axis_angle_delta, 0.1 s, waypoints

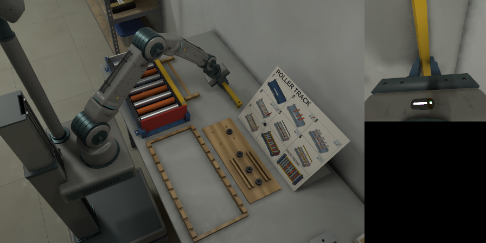R 732 145 828, 50 1 -86, 86 3 50, 23. Base. Camera 86 -785 1967, 25 56 -79, 91 -41 0

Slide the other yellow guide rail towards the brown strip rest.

position: -3.0 -0.1 -0.2; rotation: 0.49 0.85 -0.17 0.6; gripper: 1.0
base: 0.0 0.0 0.0
